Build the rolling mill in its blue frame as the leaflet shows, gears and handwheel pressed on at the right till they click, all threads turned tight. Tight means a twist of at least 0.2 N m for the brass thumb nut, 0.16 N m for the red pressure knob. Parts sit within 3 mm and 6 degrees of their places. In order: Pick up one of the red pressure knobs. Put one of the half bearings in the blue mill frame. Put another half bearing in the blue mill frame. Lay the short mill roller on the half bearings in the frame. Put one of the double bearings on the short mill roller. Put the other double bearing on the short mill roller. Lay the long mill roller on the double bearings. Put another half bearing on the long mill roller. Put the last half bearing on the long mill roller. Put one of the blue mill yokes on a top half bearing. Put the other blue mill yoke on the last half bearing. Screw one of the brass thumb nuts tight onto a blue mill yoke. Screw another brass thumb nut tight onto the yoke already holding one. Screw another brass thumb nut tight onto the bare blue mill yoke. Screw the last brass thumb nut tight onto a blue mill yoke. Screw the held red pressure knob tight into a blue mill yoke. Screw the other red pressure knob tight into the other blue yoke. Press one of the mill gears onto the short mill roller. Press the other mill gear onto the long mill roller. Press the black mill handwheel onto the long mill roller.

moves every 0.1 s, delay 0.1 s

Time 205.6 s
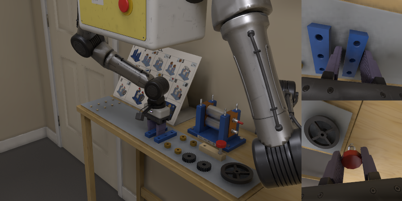C524 R587636468500600501595500468034e562592390 L506665549500600500434500575037e440583581

L500500500500500500463
hold
hold
hold
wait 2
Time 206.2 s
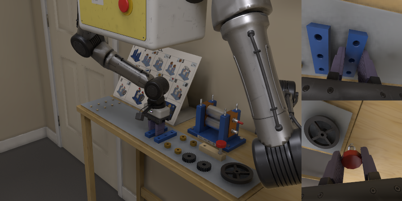C524 R586636468500600501595500468034e562592390 L506665549500600500434500575026e440583581

L500494500
L500483500
L501467500
L501454500
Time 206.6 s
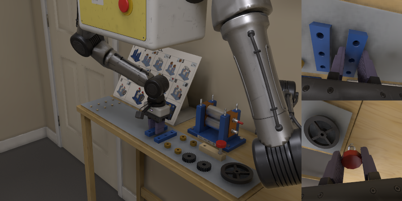C524 R587636468500600501595500468034e562592390 L506662549500600500434500575026e439582582

L505447501
L512448502e507487515
L525455503
L539465505
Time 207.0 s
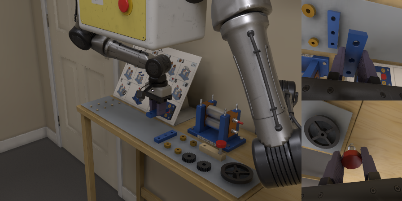C524 R586636468500600501595500468034e562591390 L509639549500600500434500575026e441576589

L548474505
L552479505
L553481506
L553482506
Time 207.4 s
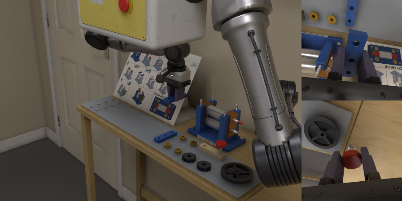C524 R586636468500600500595500468034e562591390 L527629551500600500434500575026e454578589

L552484506
L551486506e546496497
L540495505
L521509503
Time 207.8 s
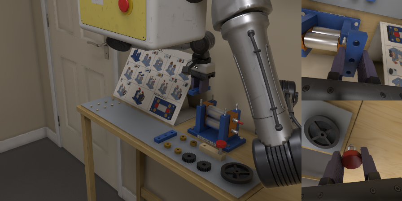C524 R586636468500600500595500468034e562591390 L549623554500600500434500575026e474578588

L505515500
L499509499
L500502500
hold
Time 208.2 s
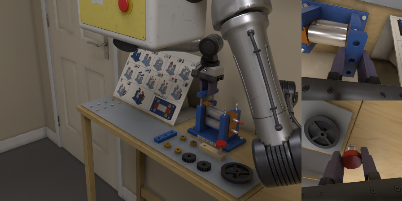C524 R586636468500600501595500468034e562591390 L554626554500600500434500575026e479579586

hold
L499504501
L500508501
L500509500
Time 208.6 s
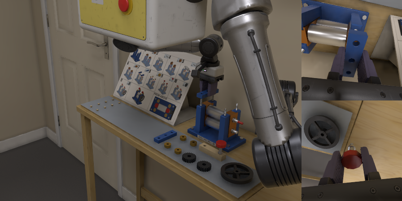C524 R587636468500600501595500468034e562591390 L554627555500600500434500575026e478579586

L500508500
L500509500
L500511500
L500511500
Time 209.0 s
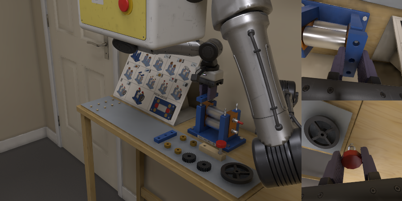C524 R586636468500600501595500468034e562591390 L554631555500600500434500575026e478580585

L500509500
L500505500
hold
hold
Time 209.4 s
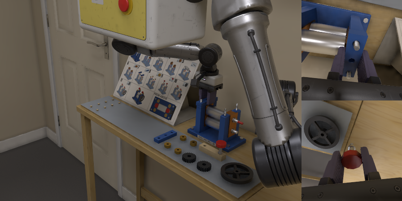C524 R586636468500600501595500468034e562591390 L554635555500600500434500575026e478582583

L501500500500500499510
hold
L500500500500500500500
hold
hold
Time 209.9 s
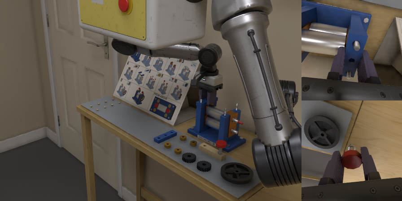C524 R587636468500600501595500468034e562591390 L554635555500600500434500575034e478582583

hold
L500498500
L500490500
L499479500
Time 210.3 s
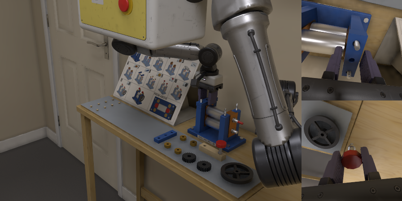C524 R587636468500600501595500468034e562591390 L554634555501600500434500575036e478582583

L492471497500500500503
L483471493
L470489488e480498507
L460509485
